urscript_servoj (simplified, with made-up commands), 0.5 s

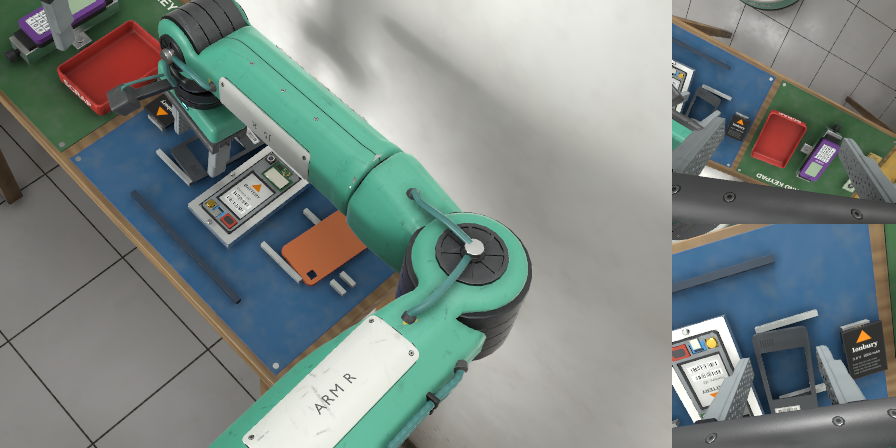R joints 86 18 -93 89 -91 80 -86, 596 13 37, -1 11 -99, 39 92 10, 61. L joints 105 42 -88 109 105 -98 67, 532 176 232, 0 0 -100, 0 100 0, 110. Torso joints 547. Camera 122 -379 919, 46 19 -87, 48 -87 6
right: servoj([1.4972, 0.3109, -1.6209, 1.5468, -1.5918, 1.3932, -1.5091])
right: rq_move(113)
left: servoj([1.8395, 0.7408, -1.5397, 1.8938, 1.8260, -1.7066, 1.1740])
left: rq_move(0)
set_torso([0.547])

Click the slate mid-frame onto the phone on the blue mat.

right: servoj([1.4798, 0.3040, -1.6312, 1.5373, -1.6074, 1.3772, -1.5088])
